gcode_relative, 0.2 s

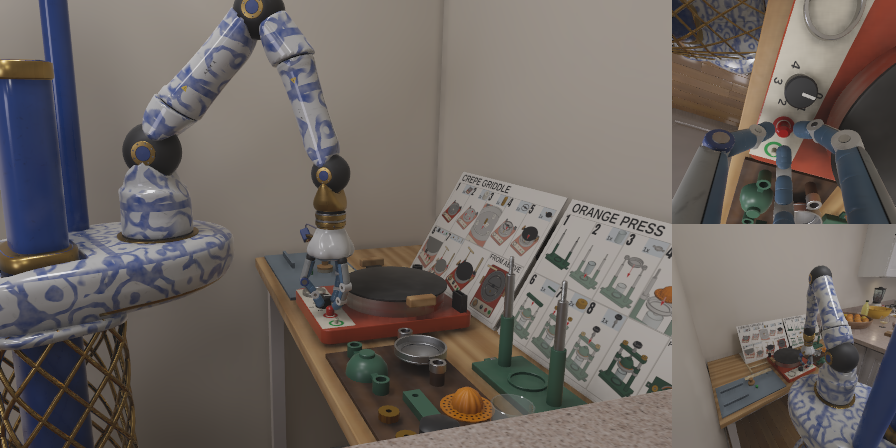R 299 -264 69, -1 0 -100, 85 -53 0, 24, tips 0 -20 146, 18 10 147, -17 10 146. Base. Camera -349 -1110 462, 60 77 -22, 79 -62 0

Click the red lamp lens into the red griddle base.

G91 G1 X0.2 Y-0.2 Z-0.6 A0.0 B0.0 C0.0 S19.6
M100 (thumb) 0.0 3.1 0.0
M100 (index) -3.4 -1.5 0.0
M100 (middle) 2.5 -1.4 0.0
